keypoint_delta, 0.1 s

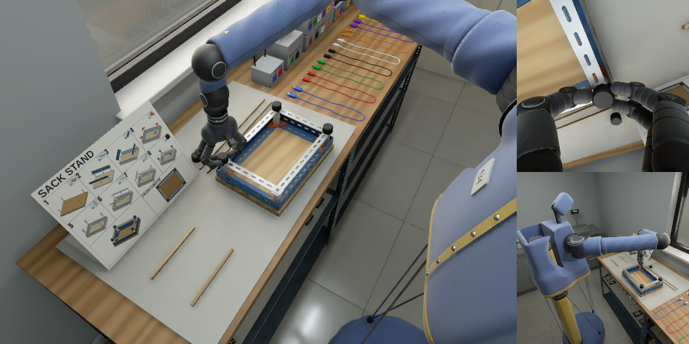R -130 879 781, 0 100 0, -87 0 -48, 26, tips 0 -26 158, 15 21 160, -15 24 159. Base. Camera 987, -2 77 64, 100 2 0

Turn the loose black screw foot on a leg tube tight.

R497501502492499481510499520t500506498i500494498m500494498 B500500500
